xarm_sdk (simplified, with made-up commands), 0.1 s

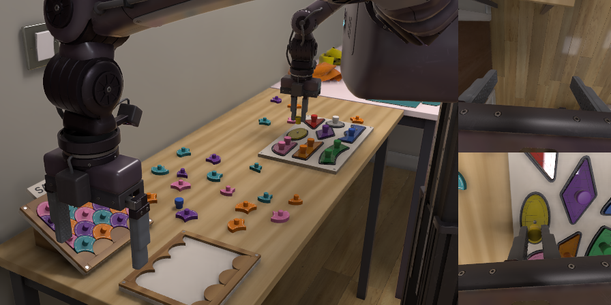R 187 -565 69, 0 0 -100, -96 29 0, 19. L 463 408 235, 0 0 -100, -93 36 0, 110. Base. Camera 251 950 609, 9 -91 -40, -99 -10 1
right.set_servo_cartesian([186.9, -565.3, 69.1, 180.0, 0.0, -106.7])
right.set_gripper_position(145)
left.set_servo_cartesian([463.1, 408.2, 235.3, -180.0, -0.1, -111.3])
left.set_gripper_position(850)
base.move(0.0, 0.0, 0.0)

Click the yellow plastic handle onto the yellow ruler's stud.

right.set_servo_cartesian([187.0, -563.7, 69.4, 180.1, 0.0, -106.7])
right.set_gripper_position(0)
left.set_servo_cartesian([463.1, 408.1, 235.3, -179.9, -0.2, -111.3])
base.move(-0.1, -0.1, 0.0)
